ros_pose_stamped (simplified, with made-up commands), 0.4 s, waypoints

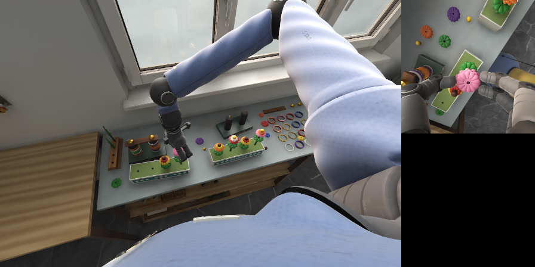R 531 -18 941, 0 1 -100, -91 -42 -1, 44, tips 0 -35 159, 15 32 160, -15 32 160. Base. Head -15 55. Camera 127 -23 1653, 55 -15 -82, -26 -97 0
pose: {position: {x: 0.5311, y: -0.0178, z: 0.9414}, orientation: {x: -0.843, y: 0.538, z: 0.000, w: 0.004}}
gripper: {position: 0.0444}
thumb: {thumb_x: 0.0000, thumb_y: -0.0350, thumb_z: 0.1595}
index: {index_x: 0.0152, index_y: 0.0316, index_z: 0.1597}
middle: {middle_x: -0.0152, middle_y: 0.0321, middle_z: 0.1598}
base: {forward: 0.0000, left: 0.0000, turn_left: 0.000}
head: {pan: -0.262, tilt: 0.960}

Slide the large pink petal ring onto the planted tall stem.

pose: {position: {x: 0.5309, y: -0.0181, z: 0.9358}, orientation: {x: -0.843, y: 0.538, z: 0.000, w: 0.004}}
gripper: {position: 0.0417}
thumb: {thumb_x: 0.0000, thumb_y: -0.0334, thumb_z: 0.1591}
index: {index_x: 0.0152, index_y: 0.0303, index_z: 0.1593}
middle: {middle_x: -0.0152, middle_y: 0.0307, middle_z: 0.1594}
head: {pan: -0.260, tilt: 0.959}
